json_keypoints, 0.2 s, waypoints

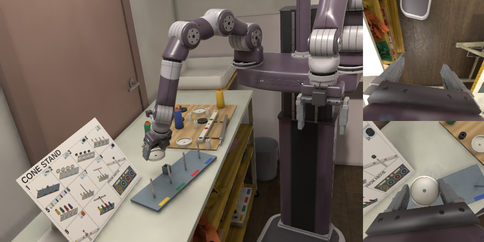R 437 -434 136, -16 -48 -86, -95 31 1, 73. L 458 181 346, 0 0 -100, 0 100 0, 94. Base. Camera 1331 353 795, -74 -53 -42, -52 84 -13
{"right": {"points": [456.9, -377.0, 239.5, 481.3, -448.6, 135.4, 393.2, -420.3, 136.5]}, "left": {"points": [458.3, 180.5, 466.4, 458.1, 237.8, 346.5, 458.1, 123.8, 346.3]}, "base": [0.0, 0.0, 0.000]}

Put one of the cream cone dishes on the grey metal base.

{"right": {"points": [502.1, -350.3, 240.9, 533.5, -417.6, 136.5, 445.5, -400.0, 137.3]}, "left": {"points": [458.1, 180.9, 466.4, 458.0, 238.0, 346.4, 458.0, 124.0, 346.3]}, "base": [0.1, 0.0, 0.000]}
